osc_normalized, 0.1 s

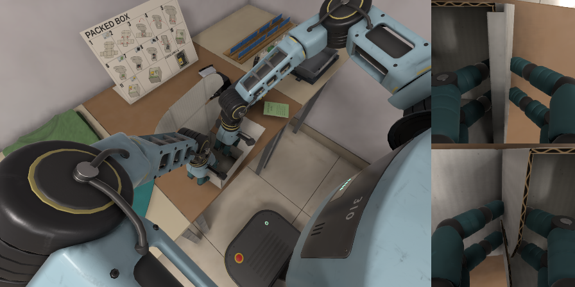R 430 -78 29, -1 10 -99, -12 99 10, 0, tips 18 -5 130, 19 9 128, -19 7 128, -19 -7 128. L 417 43 45, 1 -12 -99, -12 99 -12, 4, tips 19 13 129, 19 -7 128, -19 -8 128, -19 12 129. Base. Camera 209 185 654, 37 -35 -86, -72 -70 -2

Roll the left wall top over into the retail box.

[-0.003, 0.019, 0.002, 0.000, 0.002, -0.014, 1.00, 0.000, 0.000, 0.000, 0.000, 0.000, 0.000, 0.000, 0.000, 0.000, 0.000, 0.000, 0.000, 0.007, 0.021, 0.003, 0.001, 0.001, -0.014, 1.00, 0.000, 0.000, 0.000, 0.000, 0.000, 0.000, 0.000, 0.000, 0.000, 0.000, 0.000, 0.000, 0.000, 0.000, 0.000]
